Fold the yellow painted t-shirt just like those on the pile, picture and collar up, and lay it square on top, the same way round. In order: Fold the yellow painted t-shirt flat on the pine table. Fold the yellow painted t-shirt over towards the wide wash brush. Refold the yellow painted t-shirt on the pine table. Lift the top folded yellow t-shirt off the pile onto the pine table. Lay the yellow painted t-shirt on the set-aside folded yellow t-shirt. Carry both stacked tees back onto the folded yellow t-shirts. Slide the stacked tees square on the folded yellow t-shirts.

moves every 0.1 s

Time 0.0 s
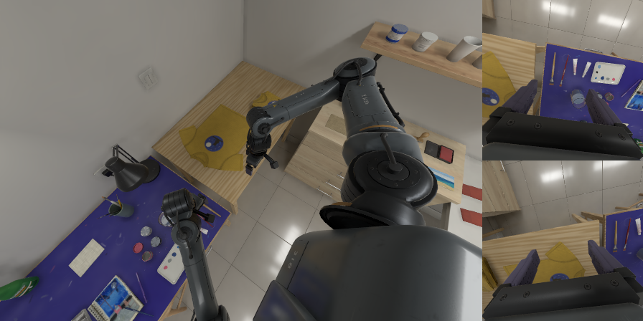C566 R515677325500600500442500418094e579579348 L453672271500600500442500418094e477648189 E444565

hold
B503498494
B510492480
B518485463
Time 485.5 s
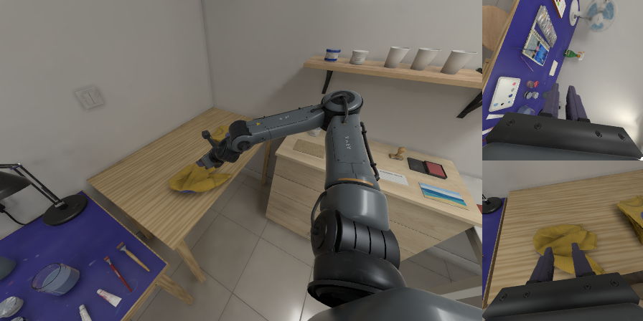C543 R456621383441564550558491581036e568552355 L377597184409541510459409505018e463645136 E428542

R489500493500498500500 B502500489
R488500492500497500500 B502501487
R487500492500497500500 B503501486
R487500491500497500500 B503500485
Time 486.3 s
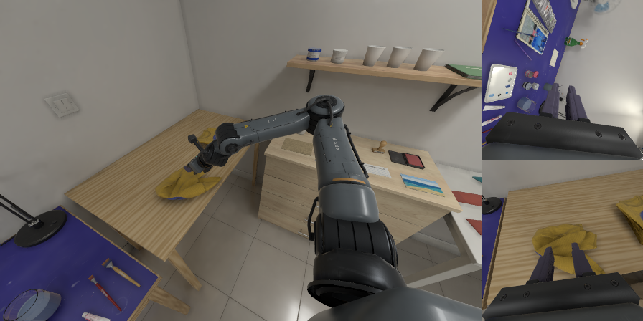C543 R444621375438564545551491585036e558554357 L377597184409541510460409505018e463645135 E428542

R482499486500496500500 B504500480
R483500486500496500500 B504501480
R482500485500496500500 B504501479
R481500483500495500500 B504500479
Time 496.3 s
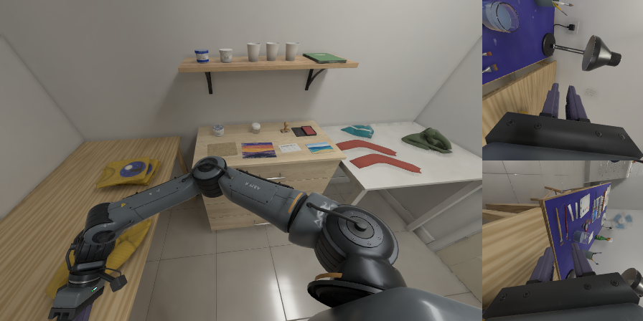C543 R396642248488559420509420440036e478586327 L377597184409541510460409505018e463645135 E428542

R492503517514506487500e487469484
R494505516517500494500e485469480
R495508514521493503500e486468478
R496508516523487508500e488471474
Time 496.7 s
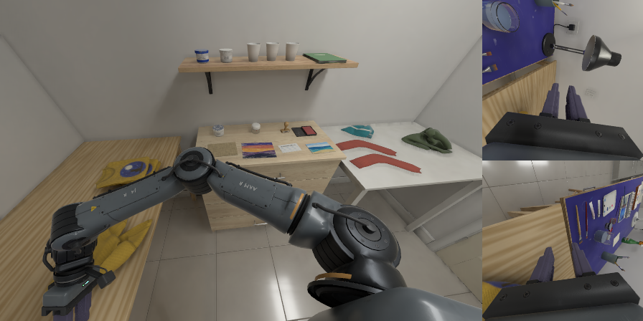C543 R394645255493579439508440421036e472572319 L377597184409541510460409504018e463645135 E428542

R496504519523485508500e489473474
R495500521522485508500e491476474
R494496522521486507500
R494493523519488506500
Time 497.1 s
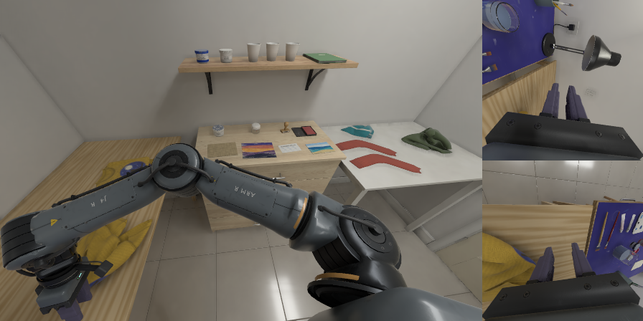C543 R392645264494593463530466411036e468561308 L377597184409541510460409504018e463645135 E428542

R494491523517490505500
R494489521516491504500
R494488519515492503500
R494488516512493503500
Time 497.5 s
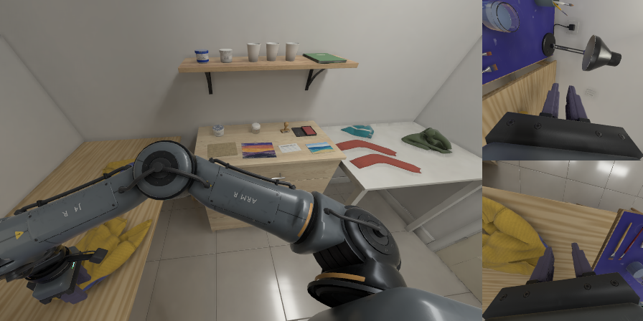C543 R389640274492599488545493411036e467553300 L377597184409541510460409504018e463645136 E428542

R495489514510494503500
R496491512508496502500
R497492509506497501500
R498495506504498500500
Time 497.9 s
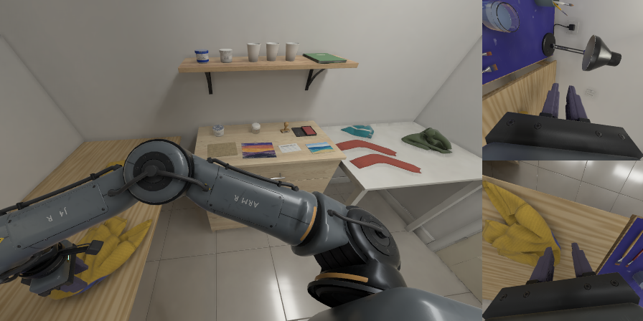C543 R387636279490599498551504414036e467549296 L377597184409541510460409504018e463645136 E428542

R499497503503499500500
hold
hold
hold
B502501498
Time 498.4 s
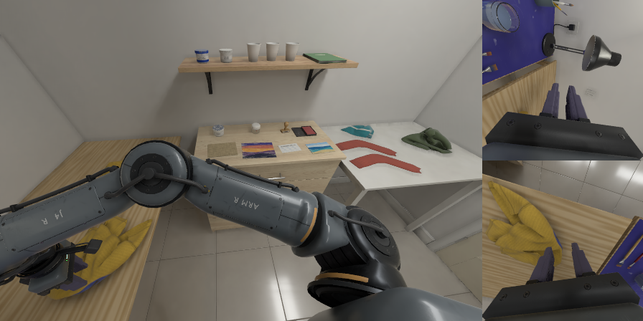C543 R387635279490599500551505414036e467549295 L377597184409541510460409505018e463645136 E428542

B508506488
B518513474
R497499500 B529519459
B538525447
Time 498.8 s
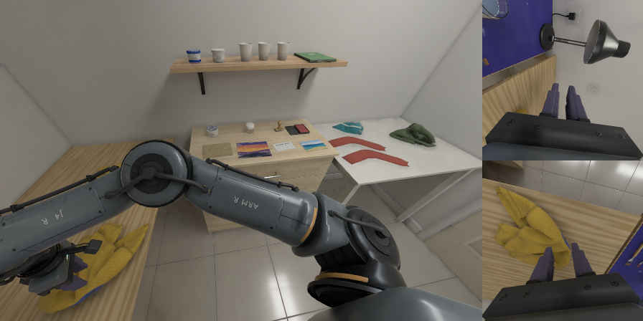C543 R388636279490599500551505414036e467549295 L378598184409541510459409505018e462645136 E428542

B545529438
B549530433
B550531431
B548530433
